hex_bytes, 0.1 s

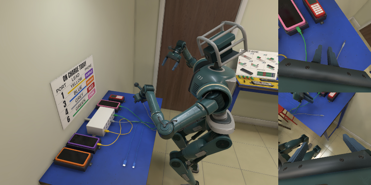R 261 524 1281, -46 82 -34, -60 0 80, 110. L 9 702 1020, -33 80 50, 83 0 56, 18. Base. Camera 782, 2 52 85, 100 -4 0

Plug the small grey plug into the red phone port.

8008008008008008000008298ED87677E8098B2D6B800800800
